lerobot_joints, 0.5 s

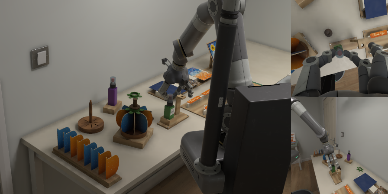R joints -33 13 -24 126 2 28 67, 545 80 153, 30 2 -95, 30 -95 7, 19, tips 0 -22 175, 30 95 176, 0 21 178, -30 95 176. Torso joints 778. Base. Camera -1093 693 1050, 85 -26 -46, -26 -96 5
{"j1.pos": -32.9, "j2.pos": 13.1, "j3.pos": -24.5, "j4.pos": 126.4, "j5.pos": 1.7, "j6.pos": 28.4, "j7.pos": 66.7, "grip.pos": 13, "thumb_x.pos": 0.0, "thumb_y.pos": -21.9, "thumb_z.pos": 175.0, "index_x.pos": 30.3, "index_y.pos": 94.8, "index_z.pos": 176.1, "middle_x.pos": 0.0, "middle_y.pos": 20.7, "middle_z.pos": 177.7, "ring_x.pos": -30.3, "ring_y.pos": 94.9, "ring_z.pos": 176.1, "t1.pos": 777.9, "forward.pos": 0.0, "left.pos": 0.0, "turn_left.pos": 0.0}

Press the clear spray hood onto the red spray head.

{"j1.pos": -31.5, "j2.pos": 15.4, "j3.pos": -23.1, "j4.pos": 126.5, "j5.pos": 4.6, "j6.pos": 26.0, "j7.pos": 65.4, "grip.pos": 3, "thumb_x.pos": 0.0, "thumb_y.pos": 13.4, "thumb_z.pos": 155.7, "index_x.pos": 30.3, "index_y.pos": 94.5, "index_z.pos": 176.2, "middle_x.pos": 0.0, "middle_y.pos": -32.1, "middle_z.pos": 142.6, "ring_x.pos": -30.3, "ring_y.pos": 94.5, "ring_z.pos": 176.2, "t1.pos": 777.2, "forward.pos": -0.1, "left.pos": 0.0, "turn_left.pos": 0.0}
